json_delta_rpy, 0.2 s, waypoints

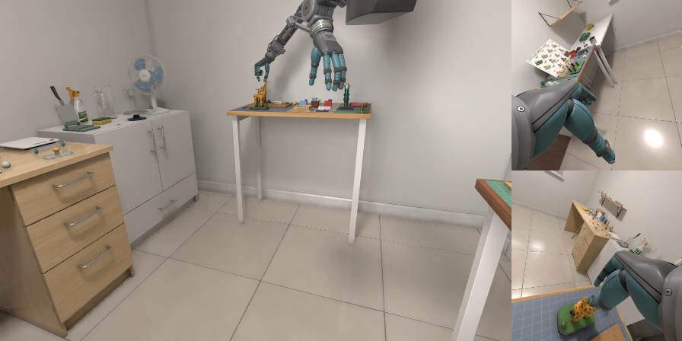R 434 -534 1000, 5 13 -99, 87 48 11, 11, tips 15 28 125, 15 66 125, 6 43 74, -10 40 66. L 273 409 1017, 7 -4 -100, 27 -96 6, 96, tips 15 12 123, 21 -106 124, 4 -106 125, -13 -107 122. Base. Camera 443 1232 1063, 3 -94 -34, -100 -1 -3

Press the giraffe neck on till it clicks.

{"right": {"position": {"x": 1.5, "y": 0.5, "z": -6.3}, "rotation": {"roll": -6.8, "pitch": 2.0, "yaw": 0.6}, "thumb": {"thumb_x": -0.3, "thumb_y": -0.1, "thumb_z": 0.0}, "index": {"index_x": 0.0, "index_y": 0.5, "index_z": 0.5}, "middle": {"middle_x": -0.1, "middle_y": 0.2, "middle_z": 0.3}, "ring": {"ring_x": 0.0, "ring_y": 0.0, "ring_z": 0.1}}, "left": {"position": {"x": -0.3, "y": -0.1, "z": -0.4}}, "base": {"forward": -0.1, "left": -0.2, "turn_left": 0.0}}
